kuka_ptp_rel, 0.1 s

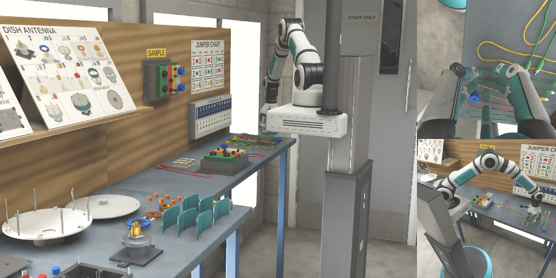R joints 55 52 82 0 46 -18, 421 -504 75, 0 1 -100, 80 -60 0, 39, tips 0 -28 146, 26 -9 146, 16 22 146, -16 23 146, -26 -8 147. Torso joints 778. Base. Camera -515 1938 540, 46 -87 -19, -88 -47 0

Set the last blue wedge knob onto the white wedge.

PTP_REL {A1 1.28, A2 2.98, A3 -5.49, A4 0.00, A5 2.51, A6 -1.27}
